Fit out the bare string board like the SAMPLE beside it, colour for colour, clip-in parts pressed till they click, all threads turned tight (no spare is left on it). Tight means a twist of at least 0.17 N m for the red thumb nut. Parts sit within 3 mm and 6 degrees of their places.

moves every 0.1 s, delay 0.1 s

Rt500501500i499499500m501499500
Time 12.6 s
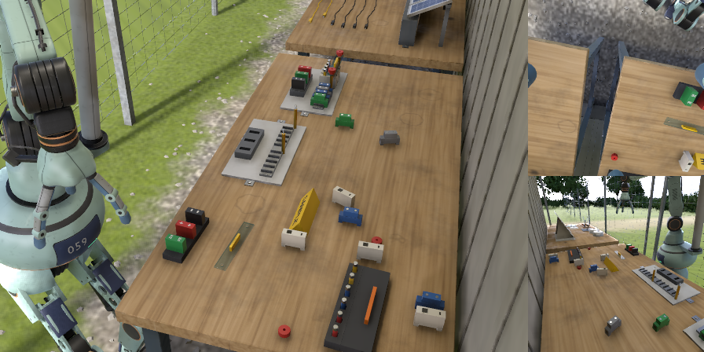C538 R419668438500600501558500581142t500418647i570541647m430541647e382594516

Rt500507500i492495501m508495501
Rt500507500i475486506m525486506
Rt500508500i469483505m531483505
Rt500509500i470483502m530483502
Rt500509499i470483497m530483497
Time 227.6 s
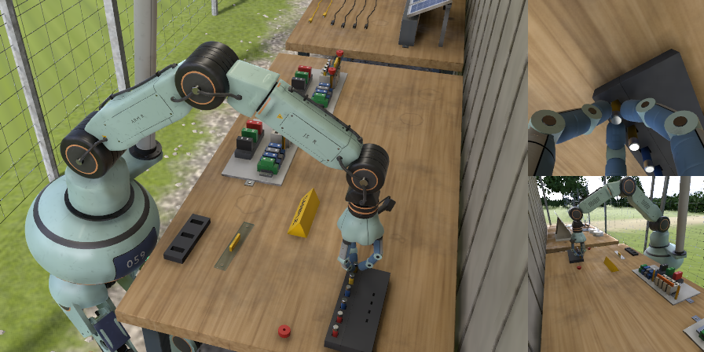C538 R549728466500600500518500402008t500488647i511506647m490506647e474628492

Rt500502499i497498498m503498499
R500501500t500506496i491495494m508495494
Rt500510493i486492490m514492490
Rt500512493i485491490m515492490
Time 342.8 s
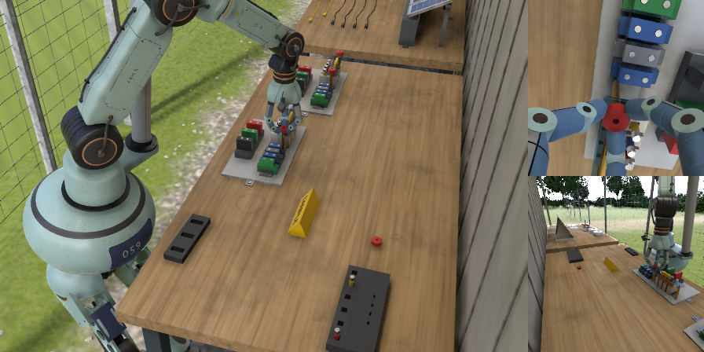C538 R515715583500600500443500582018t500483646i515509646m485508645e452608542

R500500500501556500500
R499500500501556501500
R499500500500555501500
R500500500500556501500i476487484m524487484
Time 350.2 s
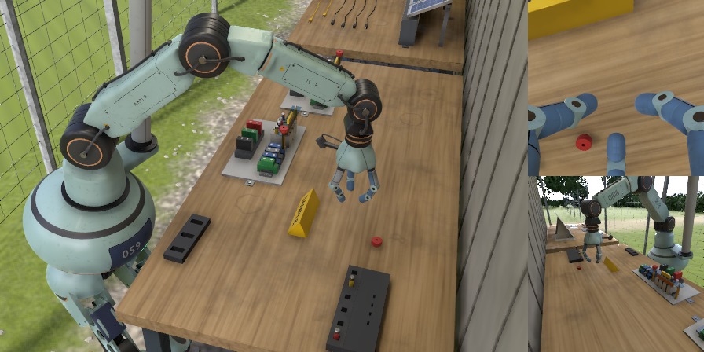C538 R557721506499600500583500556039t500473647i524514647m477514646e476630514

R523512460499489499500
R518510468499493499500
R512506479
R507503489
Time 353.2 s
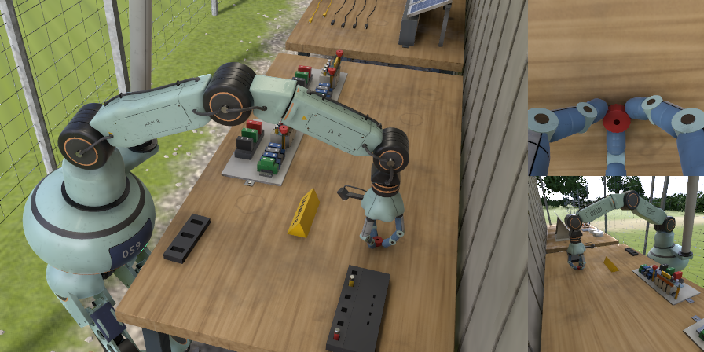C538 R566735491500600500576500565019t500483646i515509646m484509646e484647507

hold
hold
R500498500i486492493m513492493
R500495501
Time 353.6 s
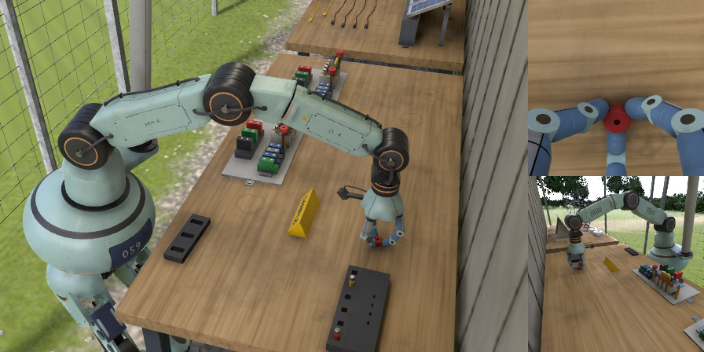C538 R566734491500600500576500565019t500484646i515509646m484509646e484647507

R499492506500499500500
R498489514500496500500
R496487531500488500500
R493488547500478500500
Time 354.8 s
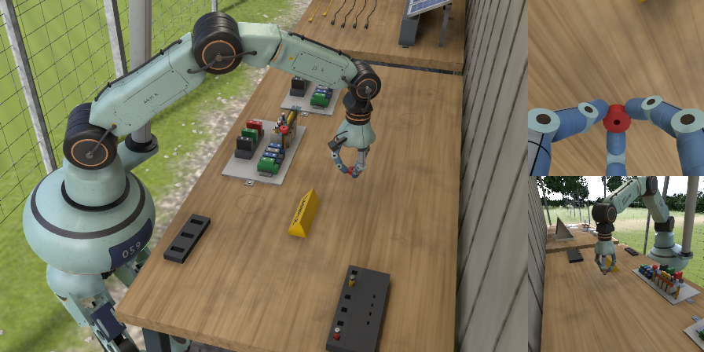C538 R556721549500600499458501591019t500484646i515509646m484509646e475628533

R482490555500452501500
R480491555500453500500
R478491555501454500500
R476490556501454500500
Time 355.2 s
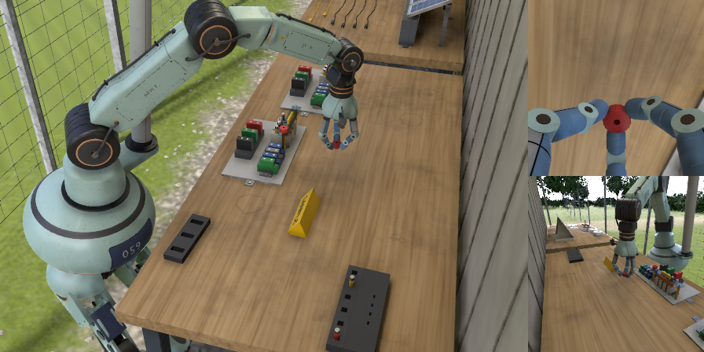C538 R546716577500600500405500532019t500484646i515509646m484509646e471625543

R473490554500457500500
R471490552500460500500
R471490552500465501500
R471491551500470501500
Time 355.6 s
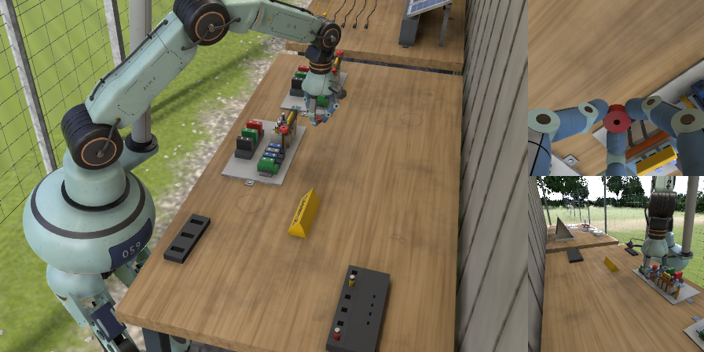C538 R534712600500600499403500475019t500484646i515509646m484509646e466622553

R473493547501478500500
R476496540501486500500
R484501528
R492505516
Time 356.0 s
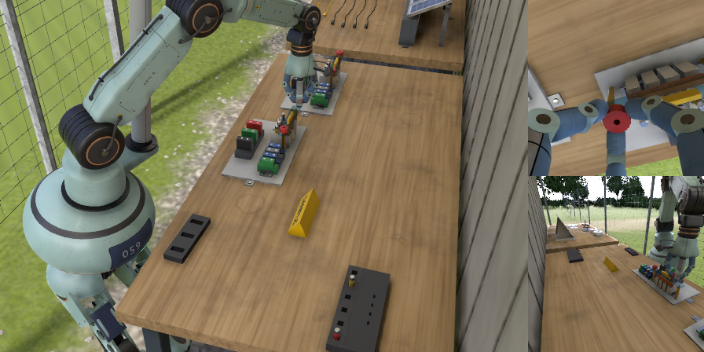C538 R526711615501600500409500458019t500484646i515509646m484509646e462622561

R497504506
hold
hold
hold
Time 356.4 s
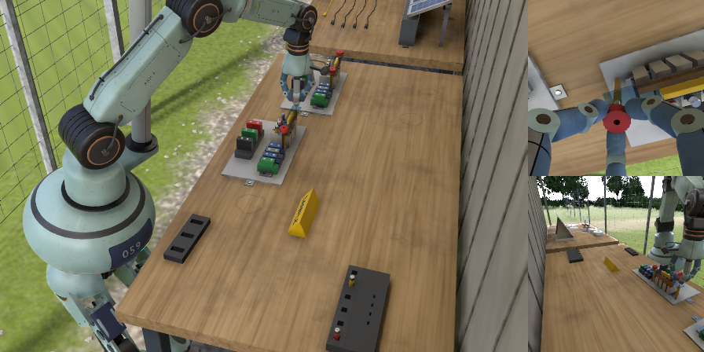C538 R525712617500600500409500459019t500484646i515509646m484509646e462623562

R500501500500499500500
hold
R500500500500500500500
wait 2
Rt500511495i486493493m512491494
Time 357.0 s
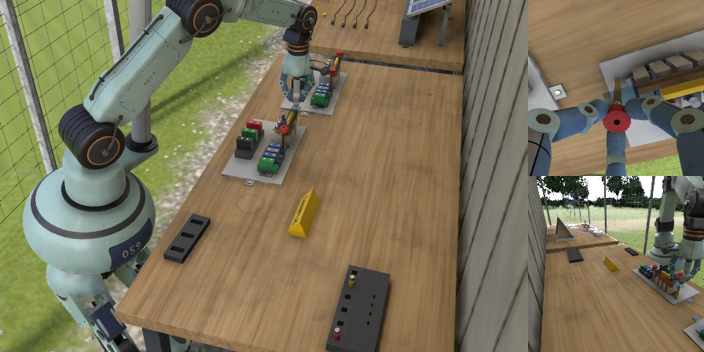C538 R525712617500600500409500458019t500484646i515509646m484509646e462623562

hold
hold
R500501500
R500502500i487492493m514492493
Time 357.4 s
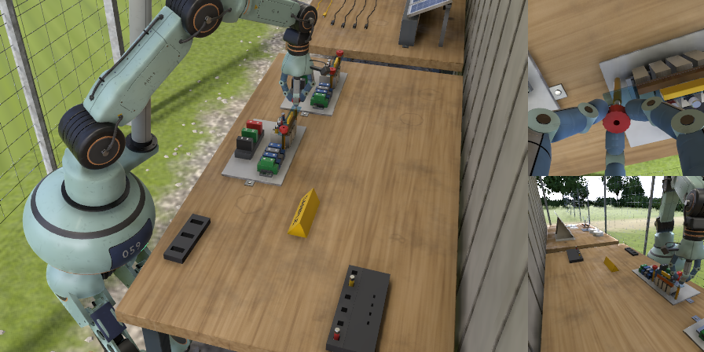C538 R525712617500600500409500458019t500484646i514510646m483508647e462623562

R500503500
R500504500
R500504500
R501504500i488491494m514493493
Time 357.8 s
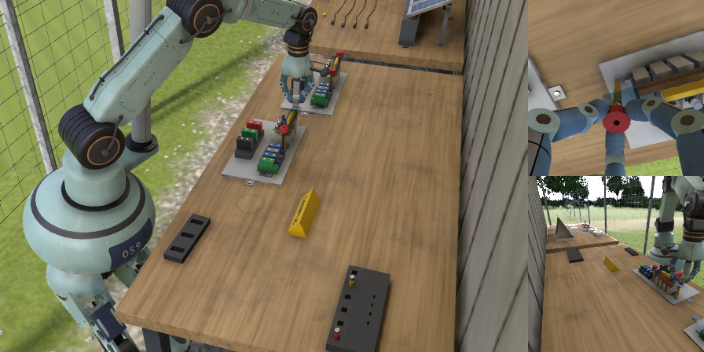C538 R525713617500600500409500458019t500484646i514510646m483509647e462623562

R501504500
R500504500
hold
hold
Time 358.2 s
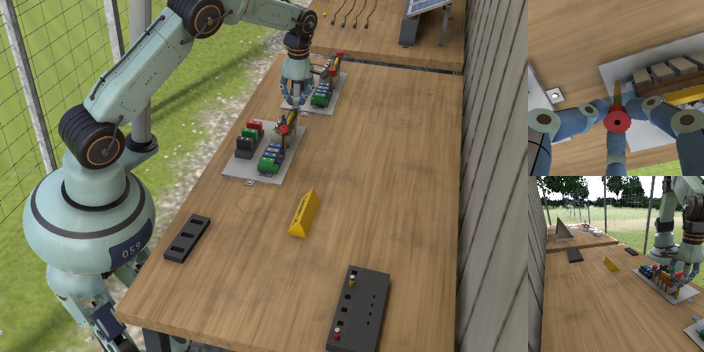C538 R525715616500600500409500458019t500484646i515509647m484510647e463624563

R500501500500523500500
R500501500500545501500
R500501500500553501500
R500501500500554500500i486493492
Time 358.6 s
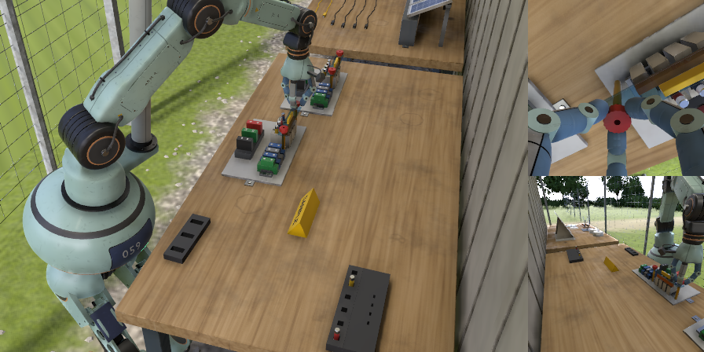C538 R525715616500600500400500500019t500484646i516508647m485510646e463624563

R500501500500555500500
R500501501501554500500
R500501501501554500500
R500501501500554500500i485493493m511490494
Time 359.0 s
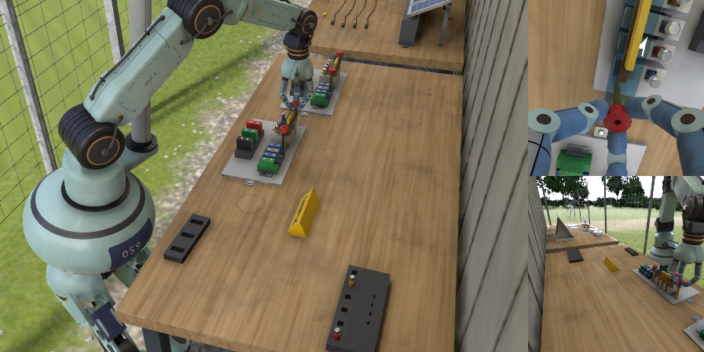C538 R525715616500600500432500573019t500484646i516508646m485510646e463623562

R500501501500554501500
R501501501501554501500
R501501501501554500500
R501501501500555500500
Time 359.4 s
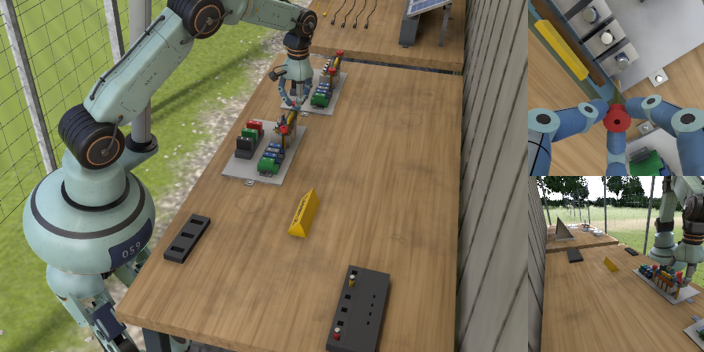C538 R525715616500600500516500599019t500484646i516508646m485509646e463624563

R501501501500555500500
R501501501501555500500
R501501501501554500500
R501501500501554500500
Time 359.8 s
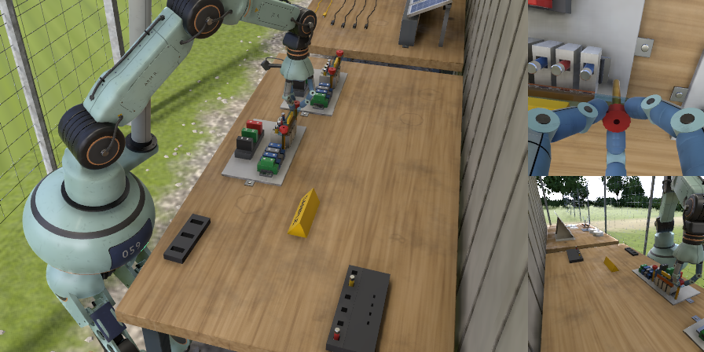C538 R525715616500600500577500564019t500483647i516508646m484509646e463624563

R501501500500554500500
R501501500500554500500t501512494i485495493
R501501500501554500500
R501501500501555500500
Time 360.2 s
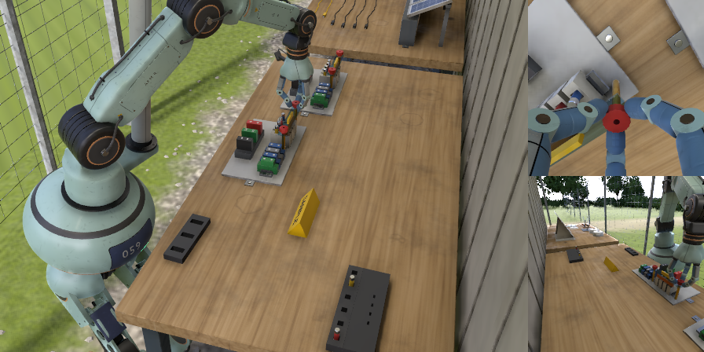C538 R525715617500600500597500477019t500484646i515509646m484509647e463623563

R501501500500554500500
R501501499500554500500
R501501499500555500500
R501501499501554500500
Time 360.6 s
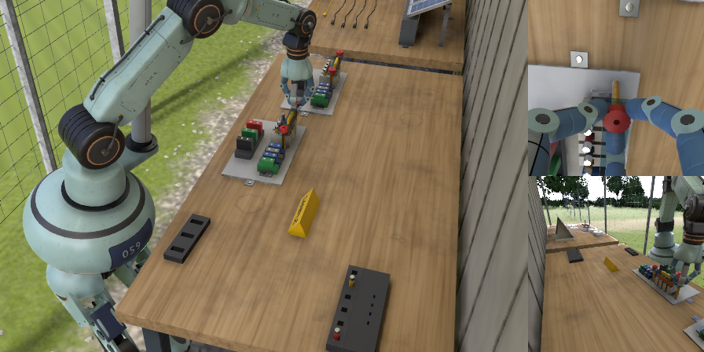C538 R525715617500600500558500419019t500484646i515509646m484509647e463624563

R500501499501554500500
R500501499500554500500i487493493m513492493
R500502499500554501500
R500501499500551501500
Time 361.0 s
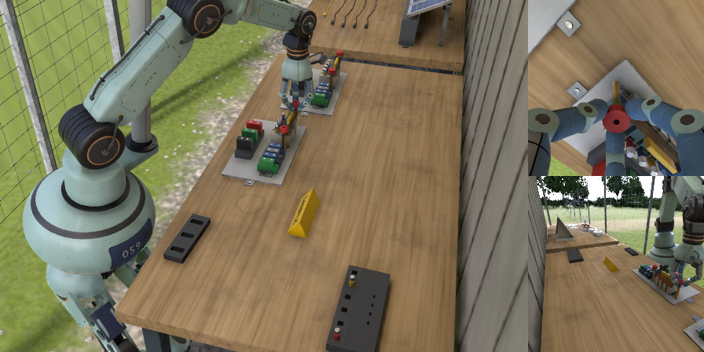C538 R525715617500600500481500402019t500484646i515509646m484509647e463624563

R500501499500532500500
R499501499500511500500
hold
hold
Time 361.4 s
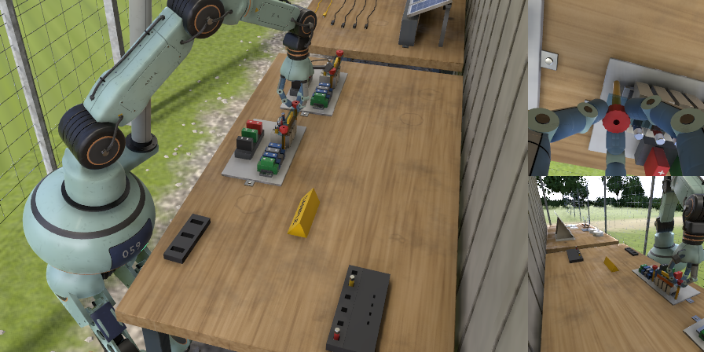C538 R525715617500600500445500416019t500483646i515508646m484509646e463624563

R500500500500500500500
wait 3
R500501500500497500500t501510496i488495495m510493495
R499501500499493500500t500504498i495498498m504497498
R499501500499488500500t500499500i501500500m499500500
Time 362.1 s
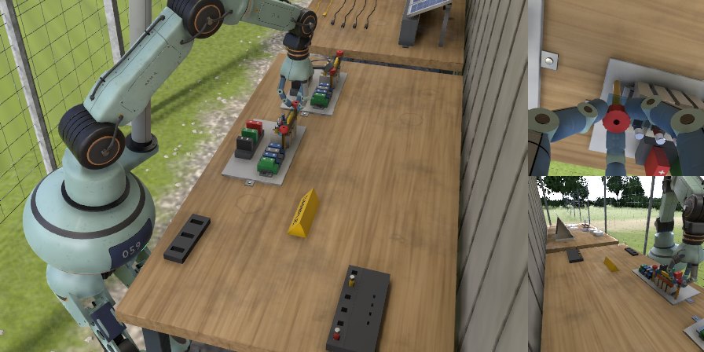C538 R525715617500600500449500414019t500483646i515509646m484508646e463624563

R499501500500481500500t500497500i503501500m498502500
R499501500500465500500t500496500i504502500m497503500
R500501500500451500500m497503500
R500500500500445500500
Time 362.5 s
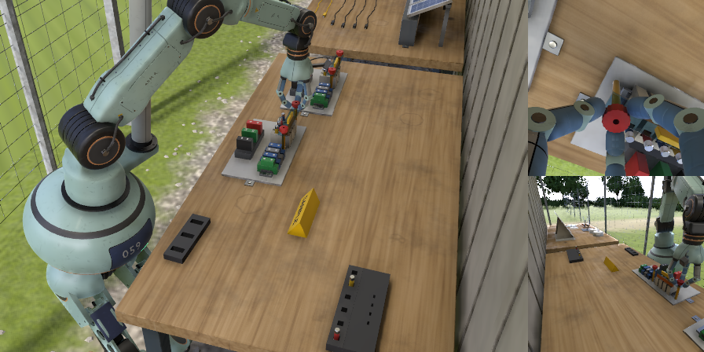C538 R525715616500600500486500401026t500479647i519510647m481510647e463624563

R501499500500443499500t500498500
R500499500500443499500
R500500500499444500500
R500500500499444500500
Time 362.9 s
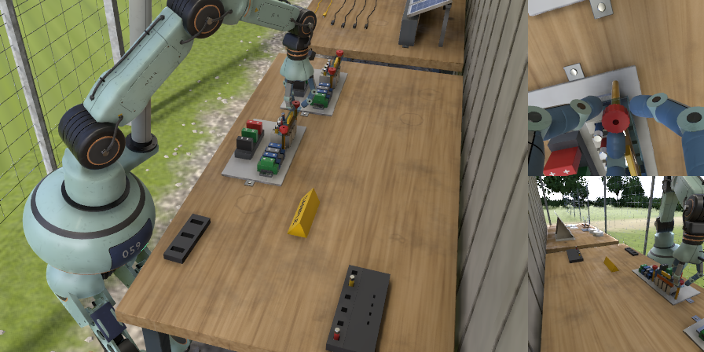C538 R525715616500600500565500424030t500477647i520511647m480512647e463624563

R500500500500443500500
R500500500500444500500
R500500500500444500500
R500500500500444500500
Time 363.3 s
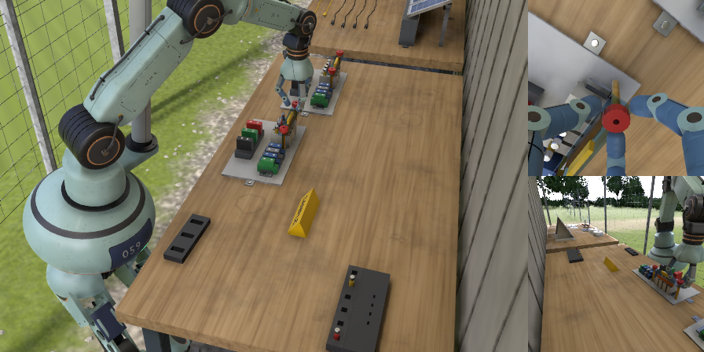C538 R525715616500600500600500498030t500477647i520511647m480512647e463623563

R500499500499443500500
R500499500499443499500
R500500500500443500500
R500500500500444500500
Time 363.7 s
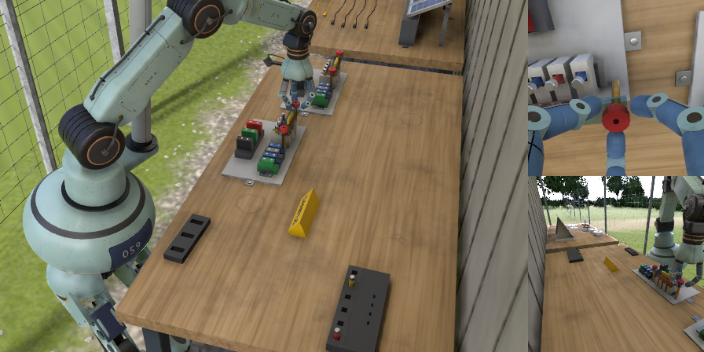C538 R525715617500600500567500574030t500477647i520511647m480512647e463623563

R500500500499444500500
R500500500499443499500
R500500500500443500500
R500499500500444500500
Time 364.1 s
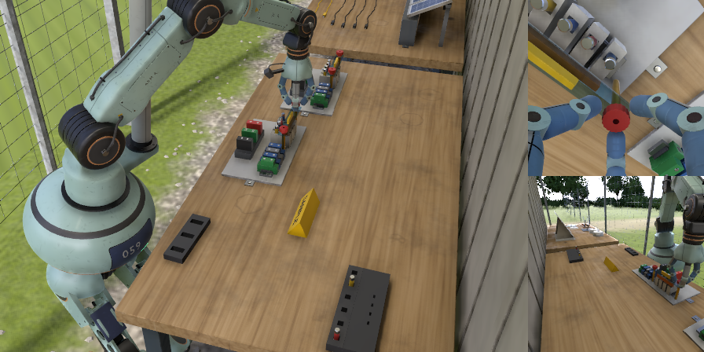C538 R525715616500600500488500599030t500477647i520511647m480512647e463623563

R500500500500444500500
R500500500499443499500
R500500500499444499500
R500500500500444500500
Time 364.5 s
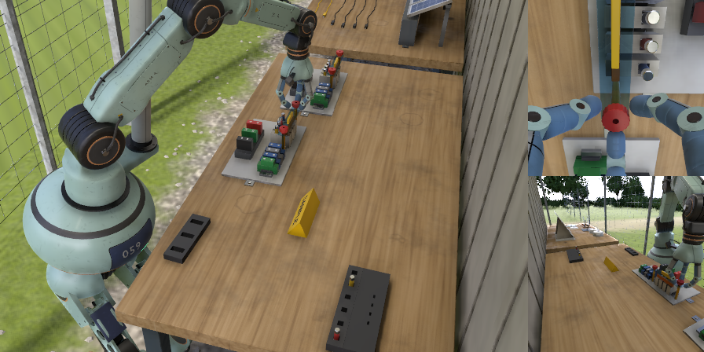C538 R525715616500600500418500557030t500477647i520511647m480512647e462623563

R500500500500443500500
R500500500500443500500
R500499500499447500500
R500500500500467499500
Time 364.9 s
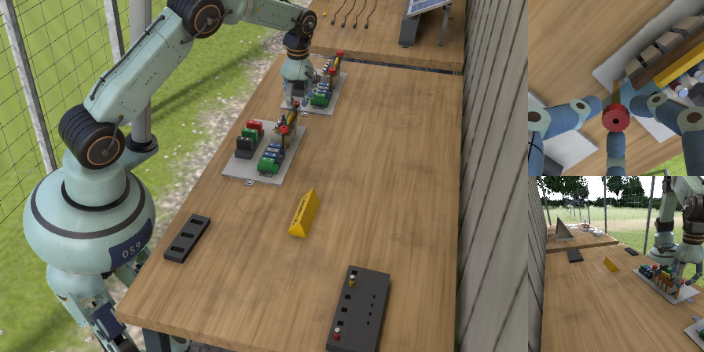C538 R525715616500600500403500476030t500477647i520511647m480512647e463624563

R500500500500488499500
R500500500500498500500
hold
R500500500t500505500i495498500m504497500
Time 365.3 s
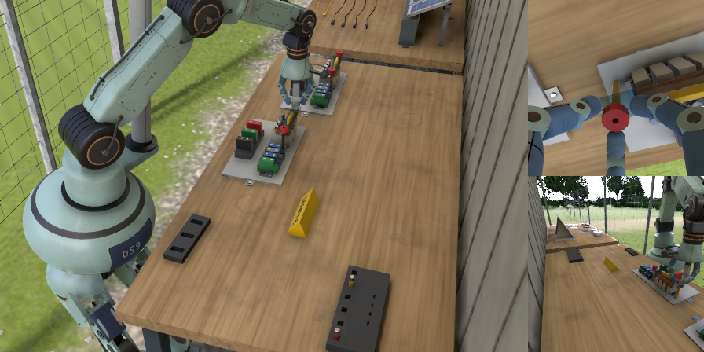C538 R525715617500600500410500457030t500477647i520511647m480512647e463623563

hold
Rt500505500i495497500m505497500
Rt500505500i495497500m505498500
Rt500501500i499499500m501500500
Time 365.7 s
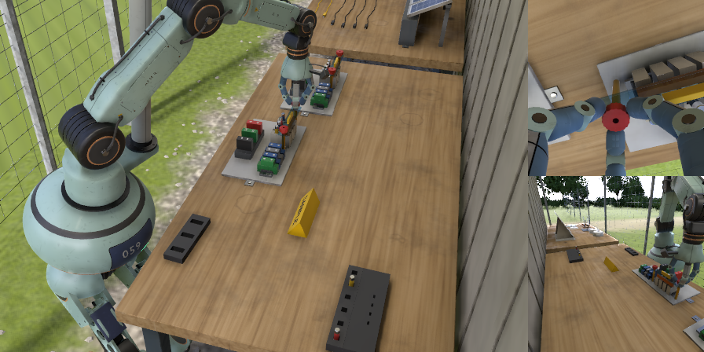C538 R525715616500600500409500458022t500481647i516510647m483509647e462623563

Rt500505497i493496496m507496496
Rt500510495i486492492m513492493
Rt500514493i482490489m517490490
Rt500513494i483490490m516491491
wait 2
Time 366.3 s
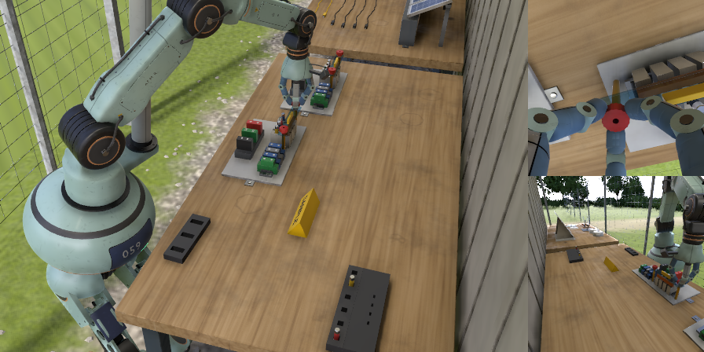C538 R525715616500600500409500458019t500482646i515509646m485509646e463623563

R500499500500523500500
R500500500500545500500
R500500500500553500500
R500499500501555500500
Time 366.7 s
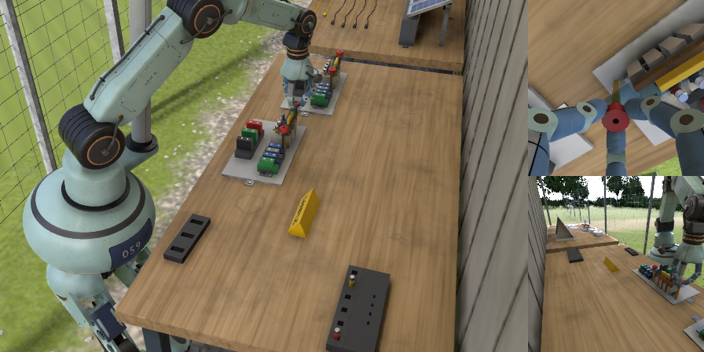C538 R525715616500600500400500510019t500482646i515508646m485509646e463623563

R500500500501554500500
R500500500501555501500
R500500500500554501500
R500500500500555500500
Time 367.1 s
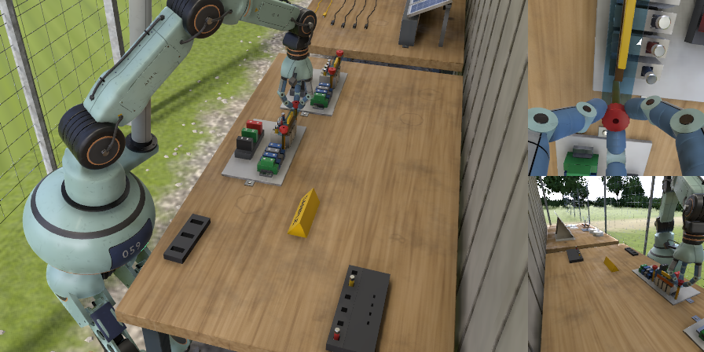C538 R525715616500600500439500579019t500483646i515508646m485509646e463624563

R500500500500554500500
R500500500501555500500i483491491m514490491
R500500500501554501500
R500500500500555501500
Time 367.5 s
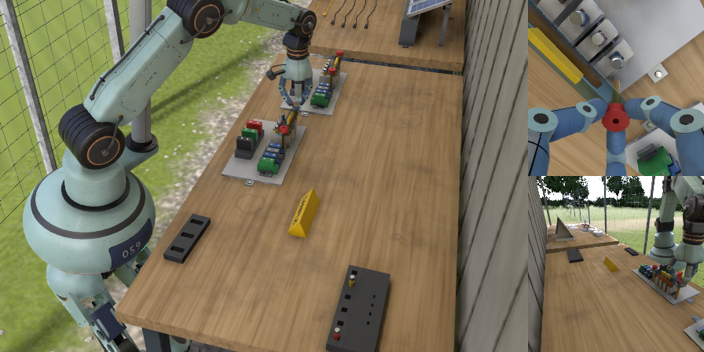C538 R525715617500600500526500597019t500483646i515509646m485508646e463623563

R500500500500555500500
R500500500500554500500
R500500500501554500500
R500500500501554500500
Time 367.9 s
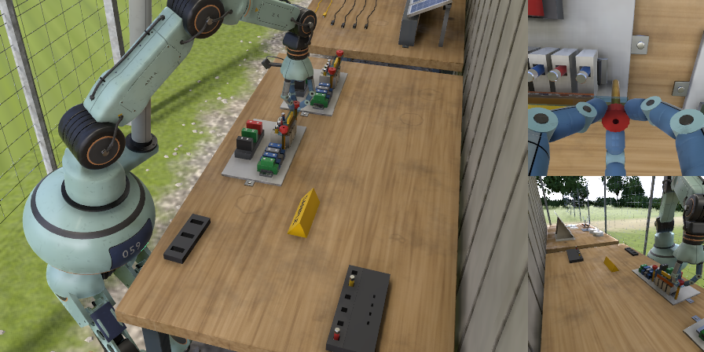C538 R525715617500600500583500556019t500482646i514509646m484508646e463624563

R500500500500555500500
R500500500500554500500
R500500500501554500500
R500500500501555500500
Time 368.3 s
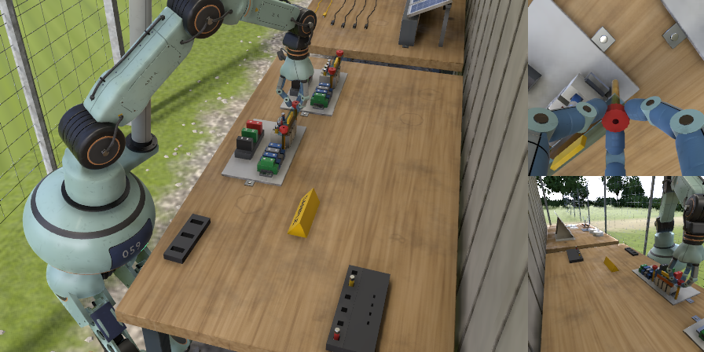C538 R525715617500600500597500477019t500483646i514509646m484508646e463623563

R500500500500554500500
R500500500500554500500
R500500500501554500500
R500500500501555500500
